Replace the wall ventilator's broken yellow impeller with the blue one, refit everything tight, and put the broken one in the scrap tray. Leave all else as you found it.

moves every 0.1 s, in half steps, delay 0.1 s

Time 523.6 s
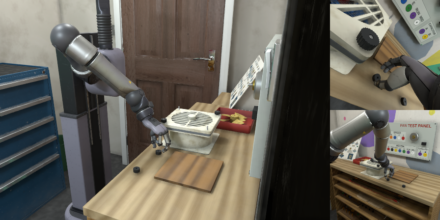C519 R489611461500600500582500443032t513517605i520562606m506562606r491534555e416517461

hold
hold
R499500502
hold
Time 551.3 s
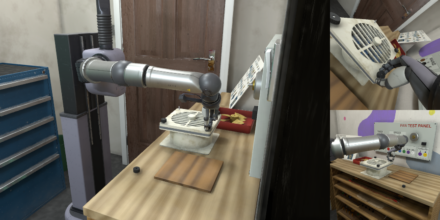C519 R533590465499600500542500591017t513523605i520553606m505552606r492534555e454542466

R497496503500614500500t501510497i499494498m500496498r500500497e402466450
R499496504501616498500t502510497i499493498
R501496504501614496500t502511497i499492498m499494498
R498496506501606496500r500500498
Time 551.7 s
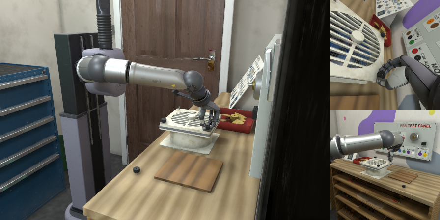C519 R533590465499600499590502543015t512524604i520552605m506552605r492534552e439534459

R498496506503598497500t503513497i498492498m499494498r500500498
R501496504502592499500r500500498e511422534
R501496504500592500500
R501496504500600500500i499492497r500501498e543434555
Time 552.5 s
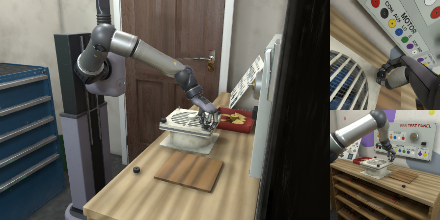C519 R533590465500600501568501426015t512525604i521551605m504552605r492535549e450512475

R501496504498626501500e585516567
R501496504498626501500
R501496504499626502500
R501496504500624500500t504514496m501495498r500501500
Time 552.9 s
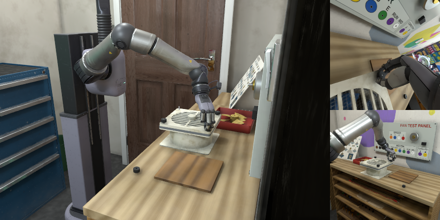C519 R533590465500600500497500400015t512524604i520551605m504551605r491535547e465517487

R500498506500622500500e573588549
R500496506499608502500
R498498508499592502500
R498498508502566501500
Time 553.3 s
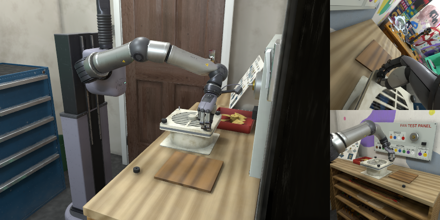C519 R533590464500600499433500426015t512524604i520551605m506551605r491536547e477532495

R498498508502536501500
hold
Rt504512497i498493498m499495498
Rt504510497i498494498m499496498
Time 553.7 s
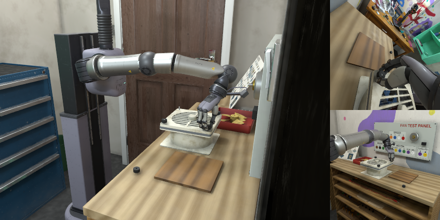C519 R533590465500600500418500443015t513524604i521552605m506552605r491536547e480540498

Rt503509497
hold
R498496506t501509498m500497499
R496496507
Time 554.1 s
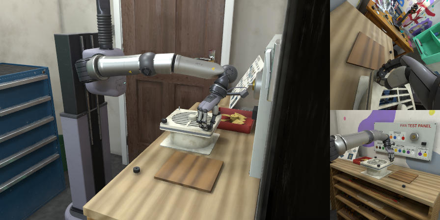C519 R533590465500600500418500443015t515524604i520553606m505551605r491536547e480540498

hold
Rt500510497i498491497
Rt500512496m500496498
Rt499513496i498490497
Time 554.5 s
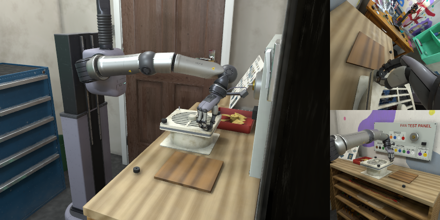C519 R533590465500600500418500443015t515524604i520553606m505551605r491536547e479539498

hold
R498496506500498500500t500509498i499493498m500497499
R498496506500490500500t500503500i500498500m500499500
R498496506500474500500t500499500i500501500m500501500
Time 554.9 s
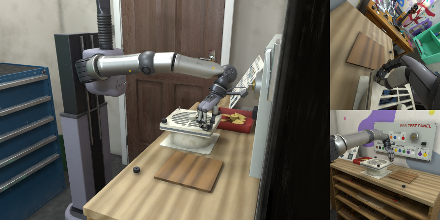C519 R533590465500600500419500441015t515525604i520553606m505551605r491536547e479538497

R498498506500446500500t500497500i500502500m500502500
R499498504500418500500t500496499i499503499m500503499e451412459
R497498503500394500500t500495500i499504500m500505500
R499498502502378499500t499497500i500504499m500506500r500499504
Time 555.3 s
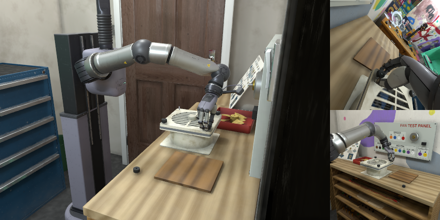C519 R533590465500600499452499412023t515521604i519557606m505555605r491536547e472524491

R499498504502372501500t498499500r500498505e420428445
R496498505502370501500t498500500i501501499r500498506
R498498506500368500500r500499504
R496500505500368500500i500499500r500499503e412484428
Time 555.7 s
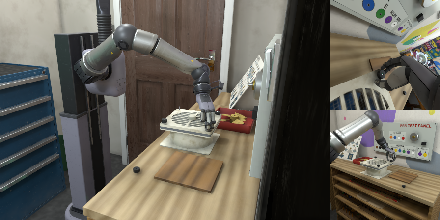C519 R533590465499600500530500405027t513520604i520560605m505559605r492534553e457513481

R498500506502368501500r500500502
R499500504502372501500
R499498502501380498500r500500501e430546431
R499496502501390498500
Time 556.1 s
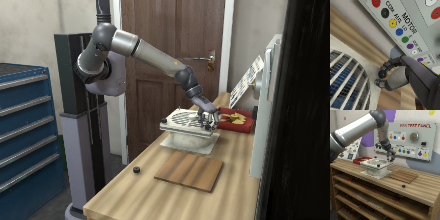C519 R533590466499600500589501455027t513520604i520559605m505560605r492534555e443516469

R499498502501398498500
R500498500501402498500
R500498500499400498500
R500498500498398499500
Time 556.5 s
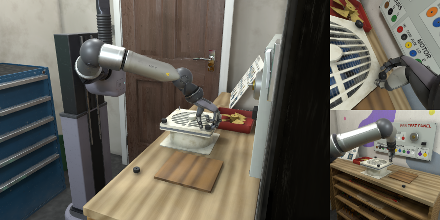C519 R533590465499600500599501515027t513520604i520559605m505560605r492534555e438529460

R499498502498388499500
R499498502500378500500
R501498504502378499500
R501500504502386499500
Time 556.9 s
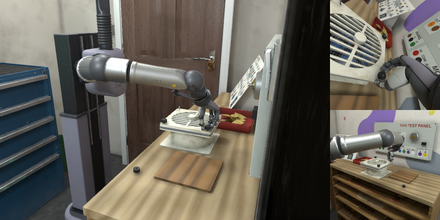C519 R533590465499600500565501576027t513520604i520559605m505560605r492534555e449539462

R499498504501410498500
R497498503501446498500
hold
hold
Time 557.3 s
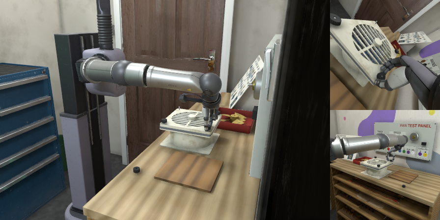C519 R533590466500600501529499596027t513519604i520559605m505560605r492534555e461543470

hold
hold
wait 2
R500498500
hold
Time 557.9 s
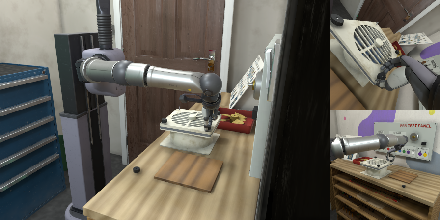C519 R533590465500600500529500596027t513519604i520559605m505560605r492534555e461543471

hold
hold
R500498500t500503500i500498500m500497500
R501498498t500504500i500496500m500495500
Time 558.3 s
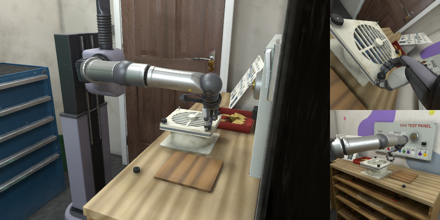C519 R533590465500600500529500596026t513520604i520559605m505559605r492534555e462544471

R501498498500502500500t499504500
R500498500500510500500t499504500i500496500m500495500
R500498500498538499500t500504500i500496500m500495500e451492459
R499498502498570499500t500499500i500496500
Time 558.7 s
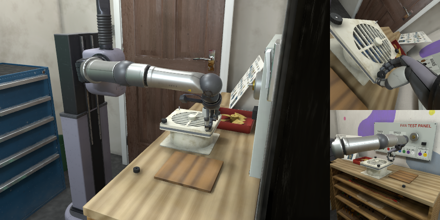C519 R533590464499600500537500593018t513524605i520554605m505554605r492534555e459543469

R498496501498596499500t500503499i500499500m500499499
R497496503501612498500t501509498i499497499m500497498r500500498
R499496502501616498500t501514496i499495498m500494497
R499496504501614496500i499494498r500500497
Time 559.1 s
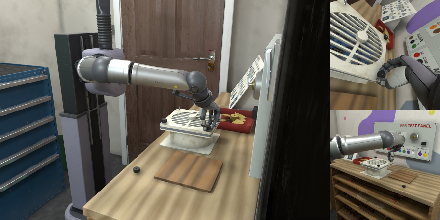C519 R533590464499600499585502552016t513526604i520554605m505553605r492534554e442536460

R499496504501606498500t501513496i499492498m500492497e465434505
R501496504502600499500r500500498
R501498504502594499500r500500498
R499496504501592498500i498494498r500500498e526420549
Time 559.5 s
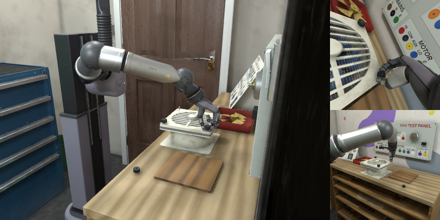C519 R533590464499600500600501492015t512526604i520552605m506553605r492534552e439523463

R499496502501596498500
R499496502500604500500t503513496r500500498
R500496500498614499500e566456570
R500496500498620499500
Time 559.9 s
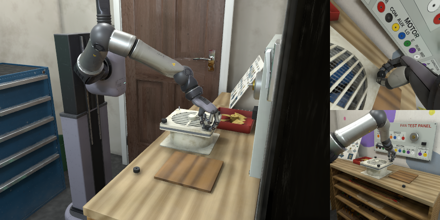C519 R533590464499600501576501436015t512526604i520553605m506553605r492534549e448512474

R500496500498624499500i499493498r500501498
R500496500498624499500e581516568
R501496502498624499500
R501496502498624499500
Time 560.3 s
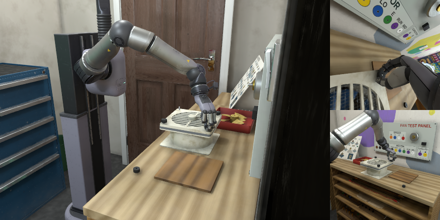C519 R533590464500600500511500401015t513525604i520552605m506552605r492535548e462513486

R499496502498624499500m499494498r500501499e575568550
R499496504500624500500
R499498504500610500500
R499498504500590500500
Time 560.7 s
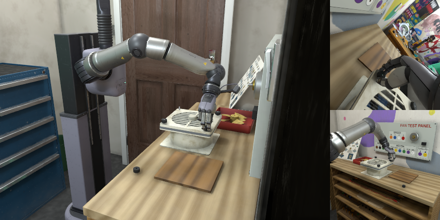C519 R533590464500600500440500420015t512525604i520552605m505552606r492536547e475527494

R499496504500568500500
R497496503501542498500
hold
hold
